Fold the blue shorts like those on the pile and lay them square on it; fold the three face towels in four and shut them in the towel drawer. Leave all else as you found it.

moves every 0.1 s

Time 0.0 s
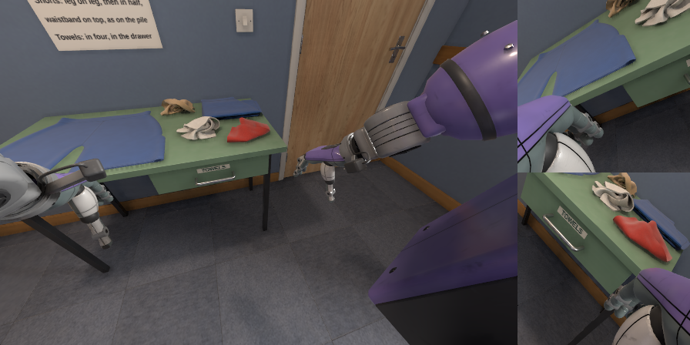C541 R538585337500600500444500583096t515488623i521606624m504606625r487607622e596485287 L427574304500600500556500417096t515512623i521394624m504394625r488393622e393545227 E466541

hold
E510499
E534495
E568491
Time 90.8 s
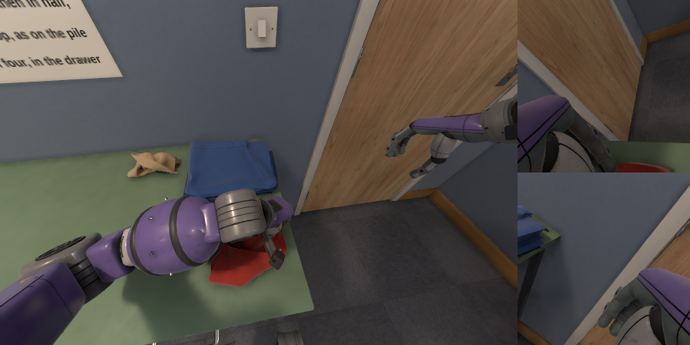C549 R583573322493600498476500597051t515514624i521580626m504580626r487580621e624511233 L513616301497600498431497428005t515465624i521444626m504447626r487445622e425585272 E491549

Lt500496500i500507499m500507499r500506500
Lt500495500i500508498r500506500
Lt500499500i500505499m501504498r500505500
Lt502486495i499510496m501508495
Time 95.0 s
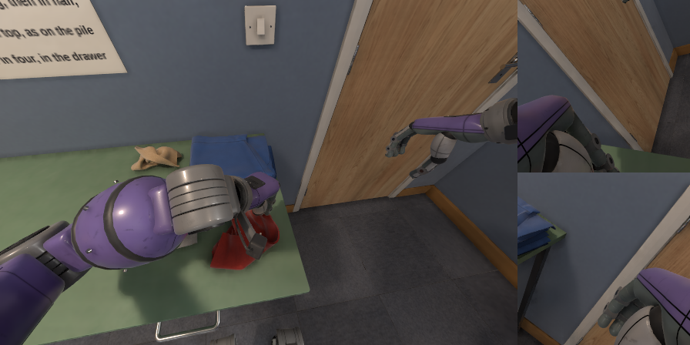C549 R583573322493600498476500597051t515514624i521580626m504580626r487580621e624511234 L505595305505600507440509420000t512455622i522454624m504450627r487453622e418578275 E491549

L499500514 B486501500
L498500515 B485501500
L499500516 B484501500
L499500516 B484501501
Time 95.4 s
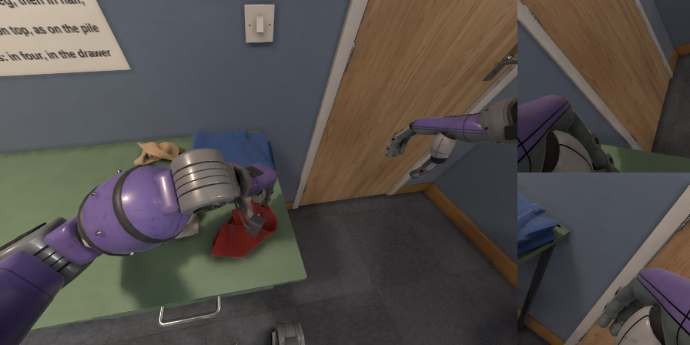C549 R583573322493600498476500597051t515514624i521580626m504580626r487580621e624511234 L504595312505600507440509420000t512455622i522454624m504450627r487453622e418577276 E491549

L499500516 B484501501
L498500516 B483501500
L499499516 B484501500
L499499516 B484501500
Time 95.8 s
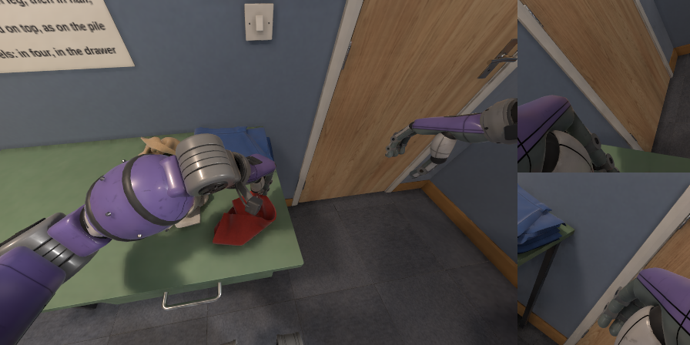C549 R583573322493600498476500597051t515514624i521580626m504580626r487580621e624511234 L504595319505600507440509420000t512455622i522454624m504450627r487453622e418576277 E491549

L499500516 B485501500
L498501515 B485501500
L498500514 B485501500
L499500513 B486501500
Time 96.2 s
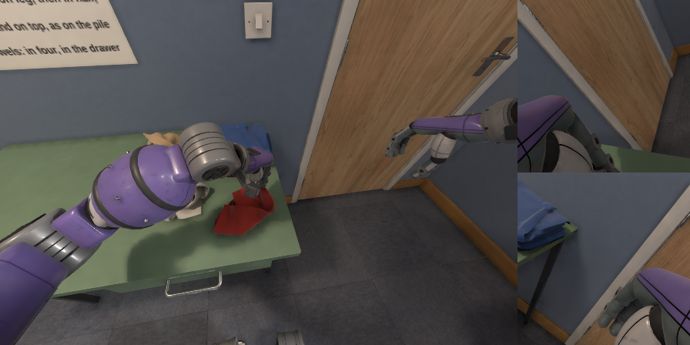C549 R583573322493600498476500597051t515514624i521580626m504580626r487580621e624511234 L503595326505600507440509420000t512455622i522454624m504450627r487453622e419575278 E491549

L499500512 B487501500
L499500512 B489500500
L499500511 B490500500
L500500509e500495504 B491501500
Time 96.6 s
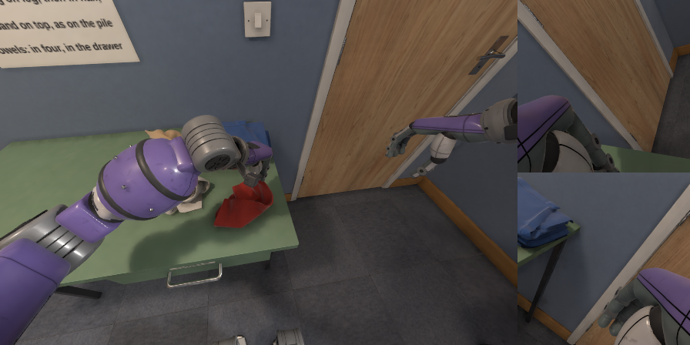C549 R583574322493600498476500597051t515514624i521580626m504580626r487580621e624511234 L503595330505600507440509420000t512455622i522454624m504450627r487453622e420574279 E491549

L500500507 B492501500
L499500506 B493500500
L500500505 B495500500
L500500504 B497500500
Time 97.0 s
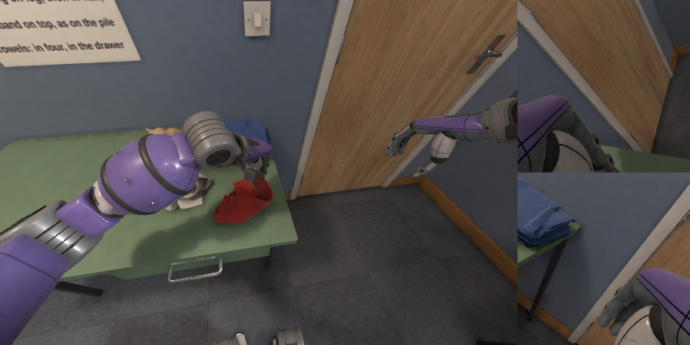C549 R583573322493600498476500597051t515514624i521580626m504580626r487580621e624511234 L503595333505600507440509420000t512455622i522454624m504450627r487453622e420572280 E491549

hold
hold
hold
hold
L500499500
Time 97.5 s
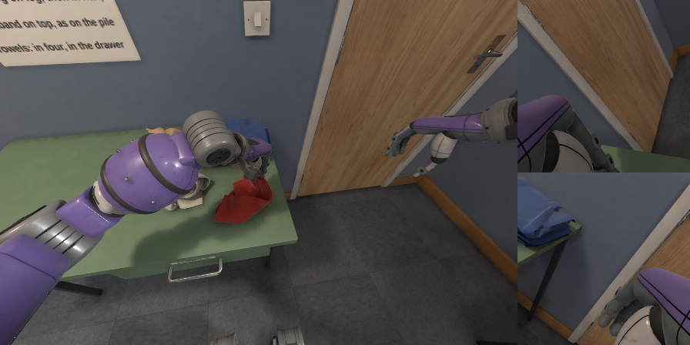C549 R583573322493600498476500597051t515514624i521580626m504580626r487580621e624511233 L502595333505600507440509420000t512455622i522454624m504450627r487453622e420572280 E491549

L498494499
L496488497501499499500
L494482496
L492477495501498499500
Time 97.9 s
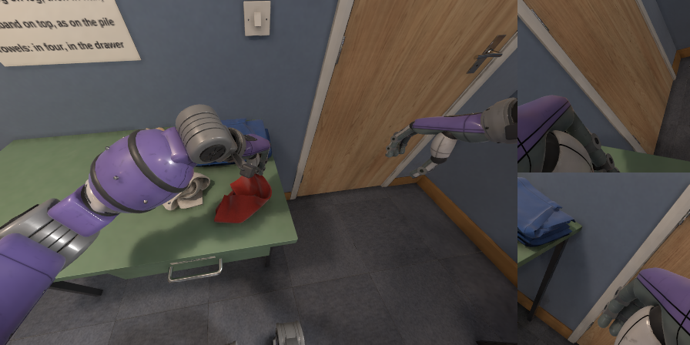C549 R583573322493600498476500597051t515514624i521580626m504580626r487580621e624511233 L501590332506599508441510420000t512455622i522454624m504450627r487453622e419571280 E491549

L491474495501498499500
L492473496502498499500
L493473496502498499500
L492473496502497499500
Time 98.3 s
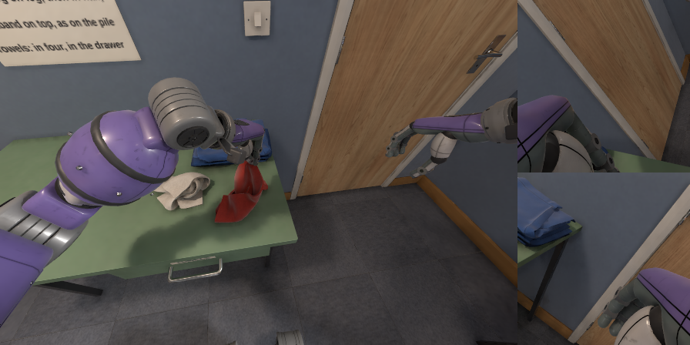C549 R583573322493600498476500597051t515514624i521580626m504580626r487580621e624511233 L497578330508599511444514418000t512455622i522454624m504450627r487453622e416566281 E491549

L492474496501497499500
L493473497502498499500
L493472498502498499500
L493473498502497499500
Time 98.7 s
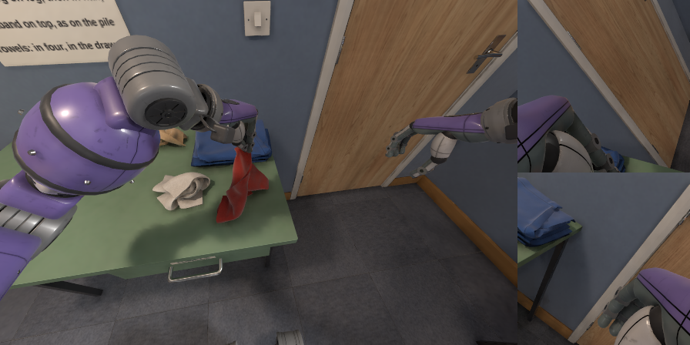C549 R583573322493600498476500597051t515514624i521580626m504580626r487580621e624511233 L494566329509599514447517417000t512455622i522454624m504450627r487453622e415561283 E491549

L493473499502497499500
L494473499502497499500e497483505
L494473499503497499500
L494472499503497498500
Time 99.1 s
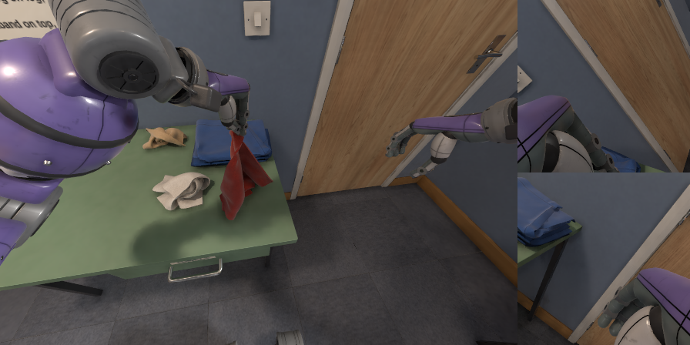C549 R583573322493600498476500597051t515514624i521580626m504580626r487580621e624511233 L491554329510598519452521415000t512455622i522454624m504450627r487453622e414554285 E491549

L494473499503497498500
L494473499503496499500
L494473500503496499500
L495472500503496499500
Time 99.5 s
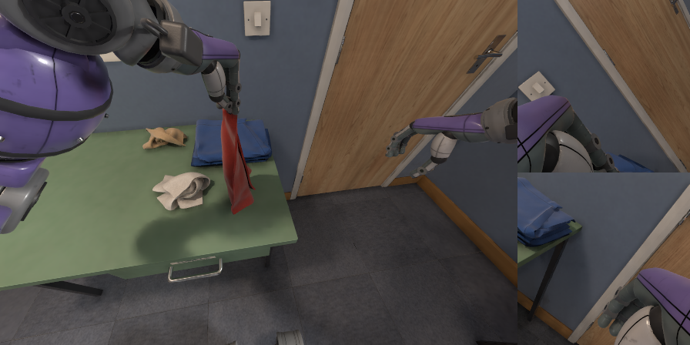C549 R583573322493600498476500597051t515514624i521580626m504580626r487580621e624511233 L489542329511596524457526414000t512455622i522454624m504450627r487453622e413548286 E491549

L495473500503496499500
L495473501504496498500
L494473501504496498500
L494473501504496499500
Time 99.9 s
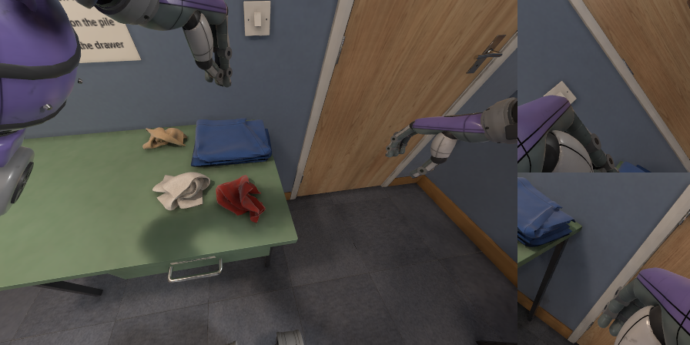C549 R583573322493600498476500597051t515514624i521580626m504580626r487580621e624511233 L486530329512595530463532413000t512453622i521455624m504451626r487453622e414541288 E491549

L495473502504496499500t504491496i499506497m501505496r500498500
L496473502504496498500i499504498m500503497r500496500
L496473502504496498500t504489496i498505497m500504496
L496474502504495498500t506477488i497513493m501509494
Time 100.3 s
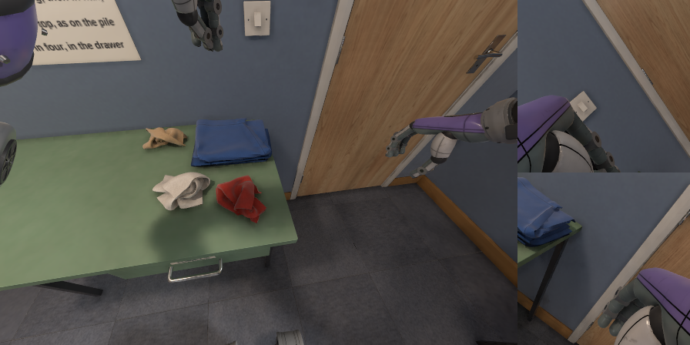C549 R583573322493600498476500597051t515514624i521580626m504580626r487580621e624511233 L484518330513593536469538413000t512453622i522453625m503449626r487450622e415534289 E491549

L497478502504496499500t504486493i499509495m501506496
L498485502503498500500t504495498i500504499m500504498
L499492501502499500500t502504501i500498501m499502499
Lt501505501i499497501m500501499
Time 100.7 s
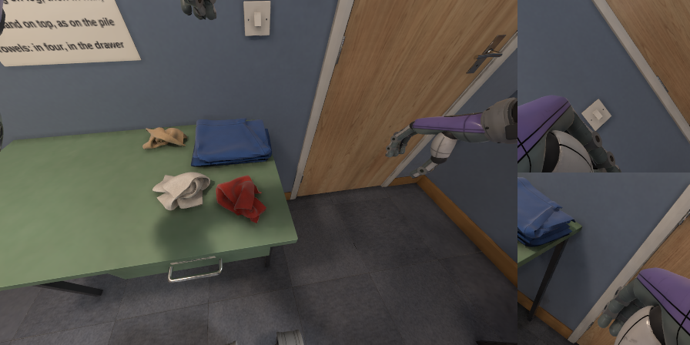C549 R583573322493600498476500597051t515514624i521580626m504580626r487580621e624511233 L483511331512591540473542413000t512453621i523452625m503449626r487449622e416529290 E491549

Lt501505501
Li501498501
L500502500i501496502
L500511501498502500500t501510501i502489503m499492501r500492501
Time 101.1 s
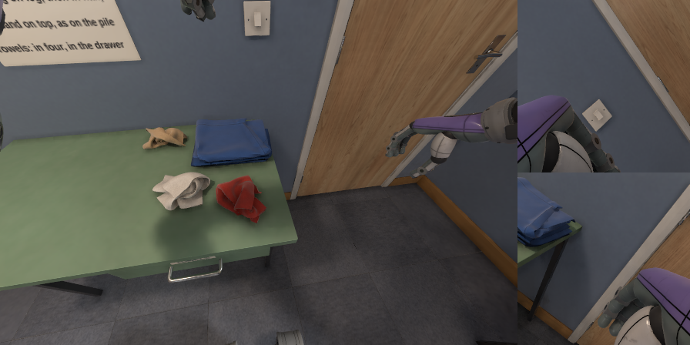C549 R583573322493600498476500597051t515514624i521580626m504580626r487580621e624511233 L483511331512591541473542413000t512456622i522452625m503448626r487449622e416530290 E491549

L501521501495505501500t501525503i502475504m499482502r499479501
L501533501493508503500t501533502i502468502m499472501r499467500e492519495
L502544500492510504500t501527501i499473499m501479500r501475499
L503548499492510503500m501487498
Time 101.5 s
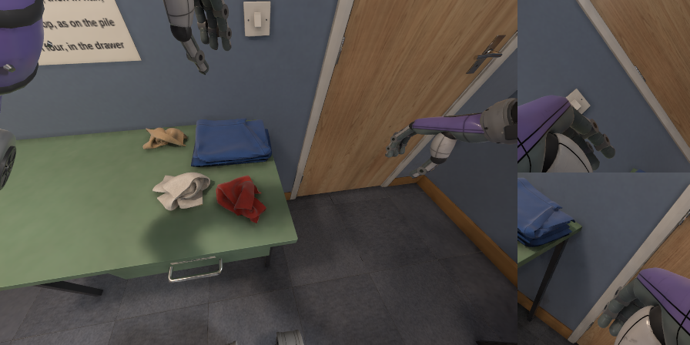C549 R583574322493600498476500597051t515514624i521580626m504580626r487580621e624511233 L484525331512594531463533413048t513486624i524421628m503424627r487420623e413538288 E491549

L504548499492510503500i498493498m501491499r501495499
L504548498492510504500t501501500
L504548497492510504500i499499499m500496500
L504548497493509503500t501499500i499501499
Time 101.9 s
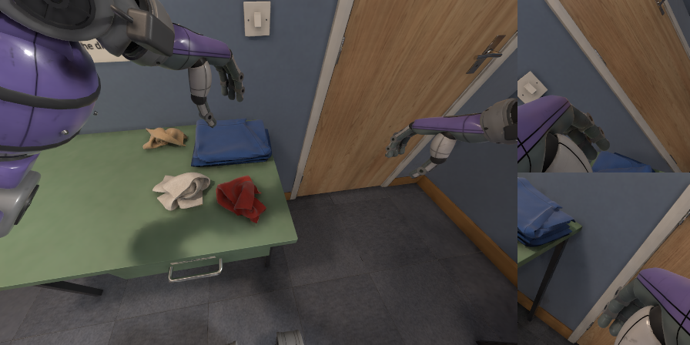C549 R583574322493600498476500597051t515514624i521580626m504580626r487580621e624511233 L486547329511598517448520417062t514492624i522415626m504415626r488415622e411551284 E491549

L505548497494508504500
L505547495495508504500
L505548494495508504500m501500499
L506548492495507504500
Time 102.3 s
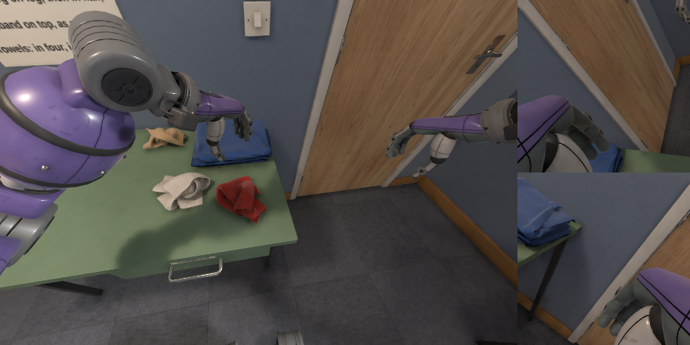C549 R583574322493600498476500597051t515514624i521580626m504580626r487580621e624511233 L488568327506599508437510423060t515491624i522416625m504415626r488415622e410561279 E491549

L506546490496507503500
L507545489496507503500
L507544488496506503500e499516490
L506536489498504502500
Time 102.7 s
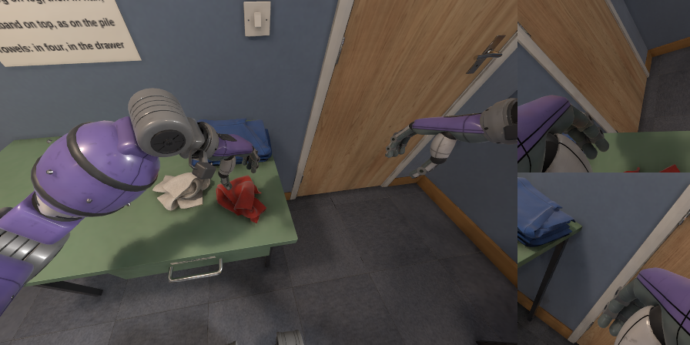C549 R583573322493600498476500597051t515514624i521580626m504580626r487580621e624511233 L490588322502600501429502429060t515491624i522416625m504415625r488415622e410570275 E491549

L504526491499503502500
L502513495499502501500
hold
hold
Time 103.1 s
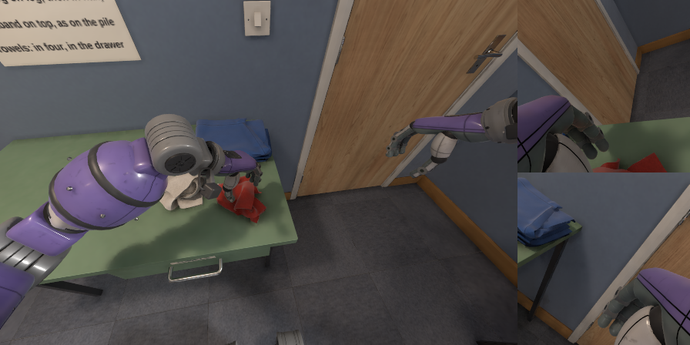C549 R583573322493600498476500597051t515514624i521580626m504580626r487580621e624511233 L491595319500600500427500431060t515491624i522416625m504415625r488415622e410572273 E491549

hold
L499502500500503500500t500505500i499494500m500495500r500495500
L499504500500506500500t500506500m500494500r500494500
L499506499500509500500
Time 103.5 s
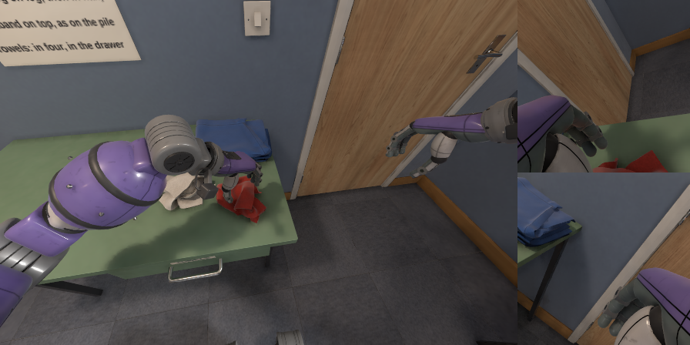C549 R583573322493600498476500597051t515514624i521580626m504580626r487580621e624511233 L491596319500600500423500436070t514495624i521411625m504411625r488410622e410572272 E491549

L499507498500512500500i500498500
L499509498500513500500
L499510498500513500500
L499512498500510500500
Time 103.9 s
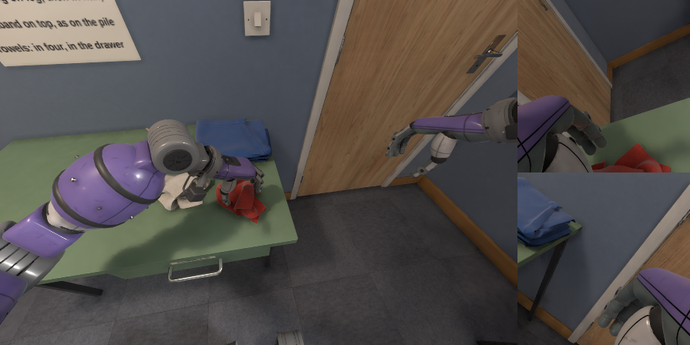C549 R583573322493600498476500597051t515514624i521580626m504580626r487580621e624511233 L491600318500600500412500452072t514497624i521410625m504409625r488409622e409572271 E491549

L499514499500506500500
L499515500500503500500
L500515500
L500515500
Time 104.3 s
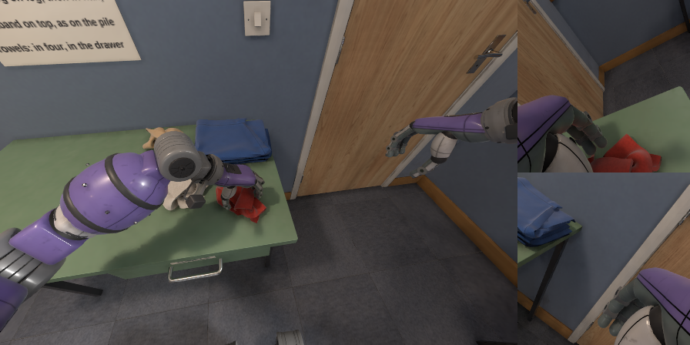C549 R583573322493600498476500597051t515514624i521580626m504580626r487580621e624511233 L490606318500600500410500456072t514497624i521410625m504409625r488409622e409575269 E491549

L500514500
L500511499
L500508500
hold
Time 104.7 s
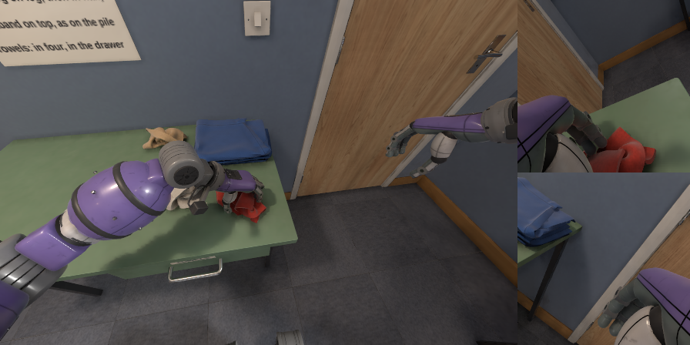C549 R583573322493600498476500597051t515514624i521580626m504580626r487580621e624511233 L490611318500600500410500456072t514497624i521410625m504409625r488409622e409577268 E491549

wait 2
Lt501497500i500502500m500502500r500502500
Lt501494500i500505500m500505500r500505500
hold
Lt500494500i500505500m500505500r500505500
